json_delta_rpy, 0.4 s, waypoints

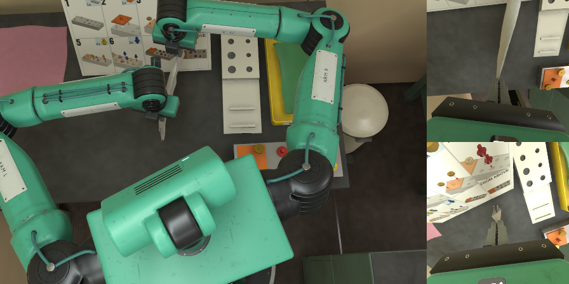R 559 -132 1071, 1 0 -100, -54 -84 -1, 2. L 397 -24 1073, -1 0 -100, -55 -84 0, 3. Base. Camera -6 -23 2221, 24 -9 -97, -35 -94 0

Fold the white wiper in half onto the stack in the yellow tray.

{"right": {"position": {"x": -0.6, "y": -0.2, "z": 0.6}, "rotation": {"roll": -0.2, "pitch": 0.1, "yaw": 0.1}, "grip": 0.00}, "left": {"position": {"x": -0.4, "y": -0.2, "z": 0.2}, "grip": 0.05}, "base": {"forward": -0.7, "left": -28.6, "turn_left": -13.5}}
